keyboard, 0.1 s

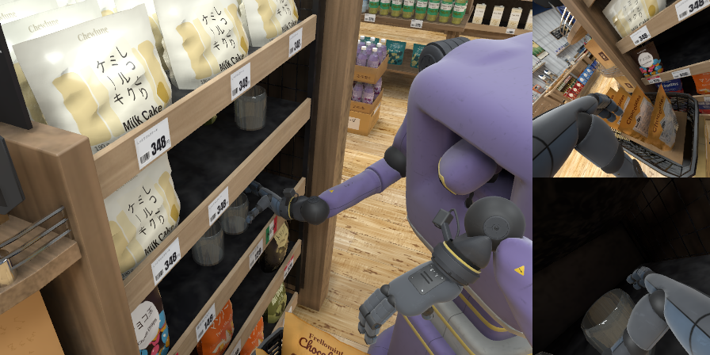R -63 741 969, -95 24 -22, -23 -2 97, 83, tips 17 -30 91, 26 113 92, 7 113 92. L 200 554 442, 0 100 0, 95 0 33, 83, tips 17 11 104, 26 -92 107, 7 -92 107. Camera 808, 0 56 83, 100 -1 0

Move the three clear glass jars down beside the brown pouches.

R> d20 r3 s4
